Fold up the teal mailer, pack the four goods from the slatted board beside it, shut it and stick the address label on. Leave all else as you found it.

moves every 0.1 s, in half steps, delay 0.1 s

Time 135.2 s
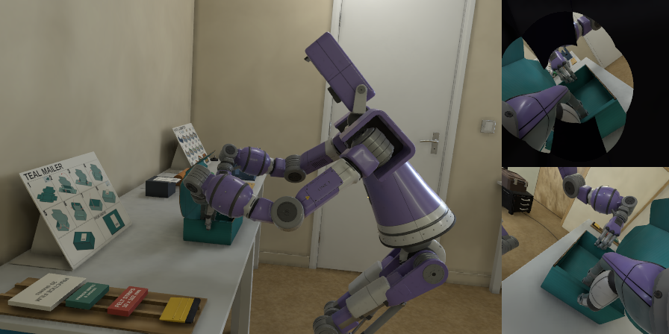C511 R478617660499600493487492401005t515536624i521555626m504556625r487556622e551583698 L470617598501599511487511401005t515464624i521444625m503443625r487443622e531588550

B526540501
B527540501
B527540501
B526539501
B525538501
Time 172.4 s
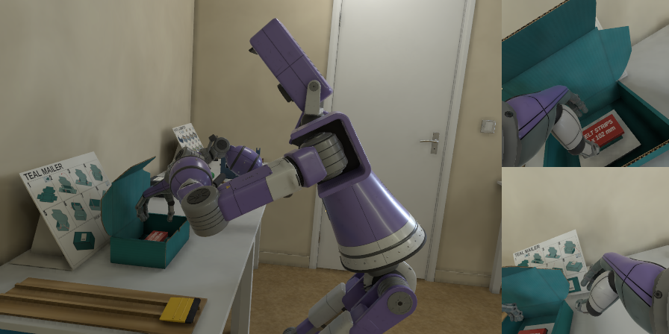C511 R434586642473557423406500533026t515526624i521568625m504568625r487567621e538590663 L432603576501599511599501486062t515492625i521415626m504415626r487415622e477573497

hold
hold
hold
Lt500503500i500496500m500498500r500503499
Lt500510500i501489500m501492500r501521493
Lt500516499i502484499m501485500r502538476
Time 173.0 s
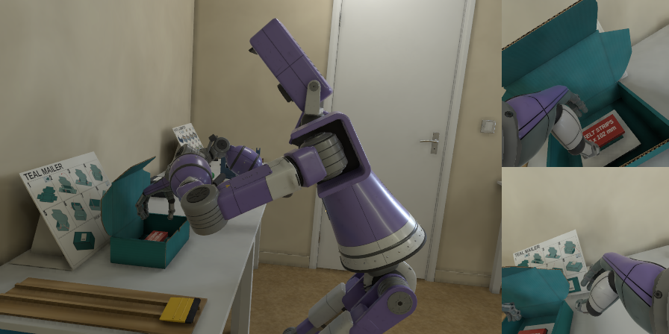C511 R434586642473558423406500533026t515526624i521568625m504568625r487567621e538590663 L433603576501599510599500486065t515493625i521412626m504414626r487417621e477573497

Lt500517499i502486499m502482500r502539454
Lr499521457
Li501496499
Lr502500490
Lr501500495
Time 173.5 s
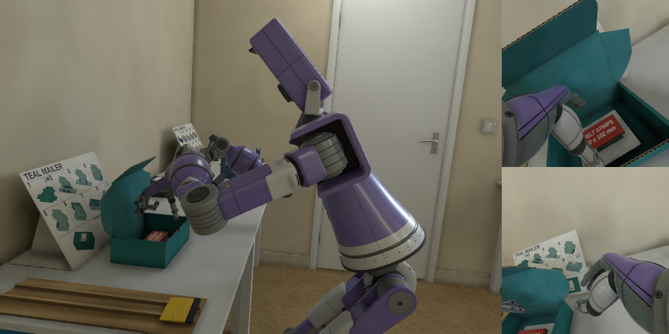C511 R434586642473558423406500533026t515526624i521568625m504568625r487567621e538590663 L433603576501599510599500486096t515512623i524395625m506394626r489459570e477573497

hold
hold
L508498455t500496501i500502500m500502499
L517496411497498500500t500494502i500501501m500500499
L521496389t500489503i500502501m500503500r500500499e535492401
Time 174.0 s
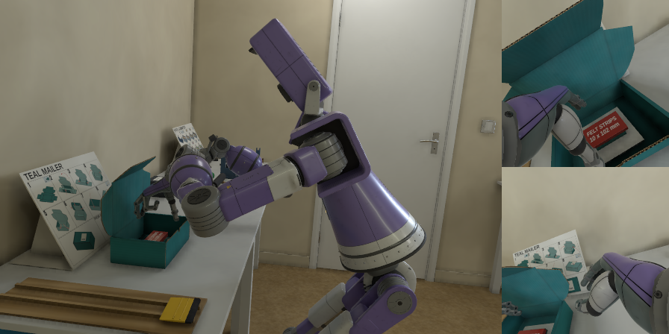C511 R434586643473557423406500533026t515526624i521568625m504568625r487567621e538590663 L434602570501600510599500486096t515510623i524399626m506396625r490459566e477573493

L523498391497500500500t500498500i500499499m500501500r500501500e541484400
L523496391t500495501i500501500m500504501
L524498392496500499500t500504499m500502500r500500501
L524498392496500499500
L525500394496500499500
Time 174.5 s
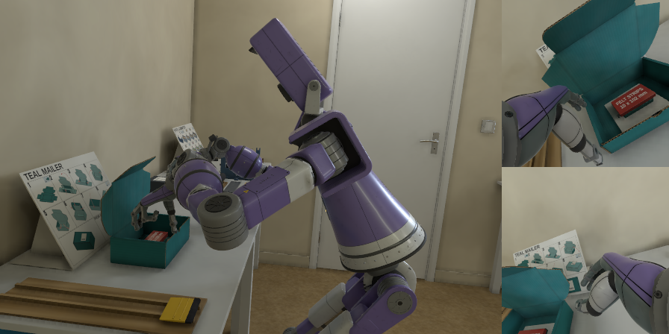C511 R434586642473557423406500533026t515526624i521568625m504568625r487567621e539590663 L439602541501600507599500487091t515505625i524399626m506399626r490460566e489569467

L531506394496500499500i500499500
L538514398496500499500e582452421
L543520402496500501500e588444427
L545524405496500501500e591440438
L548528405496500499500e591430446
